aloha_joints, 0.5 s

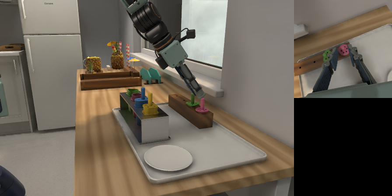R joints 0 38 -18 110 131 3 64, 627 -194 129, 53 -27 -81, -44 -90 1, 32. Torso joints 385. Camera 64 -686 323, 57 77 -29, 81 -59 -1
[0.007, 0.667, -0.315, 1.913, 2.286, 0.046, 1.124, 0.23, 0.385]

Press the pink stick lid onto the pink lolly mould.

[-0.042, 0.799, -0.388, 1.843, 2.326, 0.114, 1.140, 0.23, 0.385]
